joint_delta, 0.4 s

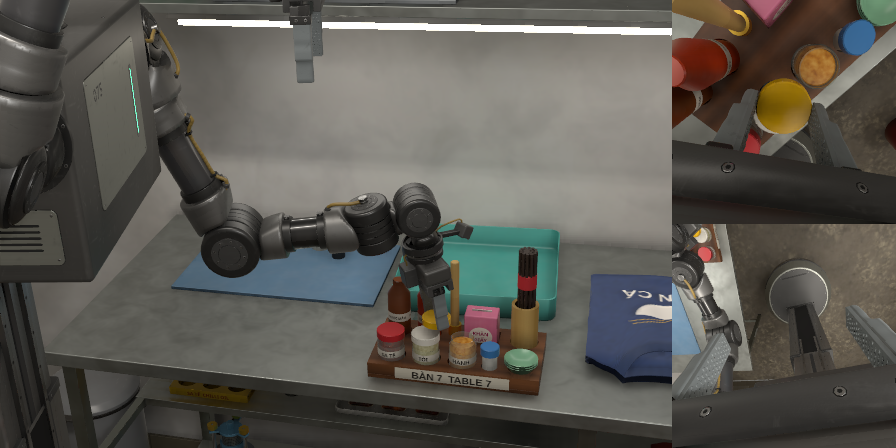R joints 157 -5 -119 99 -37 60 -154, 385 32 656, 0 0 -100, 0 -100 0, 110. L joints 17 4 -1 88 9 -96 12, 545 312 117, 15 6 -99, 36 -93 -1, 49. Torso joints 923. Base. Camera 531 -1203 1004, -9 90 -42, 100 8 -5

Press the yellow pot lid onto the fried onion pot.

R500500501500500500501500 L575484504372481543480490 B500500500
